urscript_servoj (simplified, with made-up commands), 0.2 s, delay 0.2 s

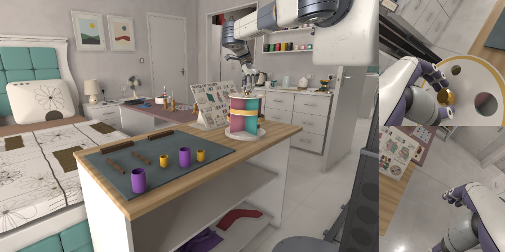R joints 107 96 -66 129 -86 92 -146, 370 -391 542, 0 0 -100, 100 0 0, 96, tips 15 -12 123, 21 106 124, 4 106 125, -13 107 122, -28 104 102. L joints 82 2 -97 58 108 -110 -143, 506 20 251, 0 0 -100, 93 -36 0, 31, tips 15 -24 124, 24 -70 125, 6 -70 125, -10 -42 56, -22 -42 51. Torso joints 857. Base. Camera -324 876 403, 82 -49 -29, -51 -86 -3
right: servoj([1.8676, 1.6736, -1.1504, 2.2507, -1.4970, 1.6056, -2.5560])
right: rq_move(0)
right: set_thumb([0.015, -0.012, 0.123])
right: set_index([0.021, 0.106, 0.124])
right: set_middle([0.004, 0.106, 0.125])
right: set_ring([-0.013, 0.107, 0.122])
right: set_little([-0.028, 0.104, 0.102])
left: servoj([1.4289, 0.0421, -1.6964, 1.0124, 1.8928, -1.9113, -2.4982])
left: rq_move(173)
left: set_thumb([0.015, -0.024, 0.124])
left: set_index([0.024, -0.070, 0.125])
left: set_middle([0.006, -0.070, 0.125])
left: set_ring([-0.010, -0.042, 0.056])
left: set_little([-0.022, -0.042, 0.051])
set_torso([0.857])
set_base([0.000, 0.000, 0.0000])

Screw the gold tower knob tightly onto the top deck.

right: servoj([1.8681, 1.6759, -1.1500, 2.2513, -1.4959, 1.6053, -2.5574])
left: servoj([1.3823, 0.2584, -1.5993, 1.1635, 2.0612, -1.5739, -1.8044])
left: rq_move(158)
left: set_thumb([0.015, -0.021, 0.124])
left: set_index([0.024, -0.073, 0.125])
left: set_middle([0.006, -0.073, 0.125])
left: set_ring([-0.009, -0.039, 0.063])
left: set_little([-0.021, -0.039, 0.059])
set_base([0.000, 0.000, 0.0003])
